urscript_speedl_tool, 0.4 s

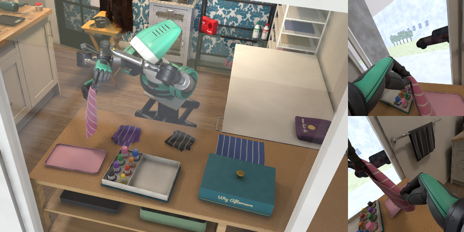R -350 971 1426, 28 51 -81, -92 -9 -37, 0, tips 15 42 125, 25 48 125, 5 46 126, -10 43 56, -22 42 51. L -311 837 1343, -21 81 -54, -32 46 82, 0, tips 15 -39 125, 24 -48 125, 5 -49 126, -10 -43 56, -22 -42 51. Base. Camera 1993, 4 59 81, 100 -7 0

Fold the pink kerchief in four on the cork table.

speedl(in_tool([-0.003, 0.045, -0.047, 0.35, -0.16, -0.29]), a=5) # right
rq_move(255) # right
set_thumb([0.000, 0.000, 0.000]) # right
set_index([0.000, 0.000, 0.000]) # right
set_middle([0.000, 0.000, 0.000]) # right
set_ring([0.000, 0.000, 0.000]) # right
set_little([0.000, 0.000, 0.000]) # right
speedl(in_tool([-0.014, 0.006, 0.017, -0.11, 0.08, 0.12]), a=5) # left
rq_move(255) # left
set_thumb([0.000, 0.000, 0.000]) # left
set_index([0.000, 0.000, 0.000]) # left
set_middle([0.000, 0.000, 0.000]) # left
set_ring([0.000, 0.000, 0.000]) # left
set_little([0.000, 0.000, 0.000]) # left
set_base([0.000, 0.000, 0.000])
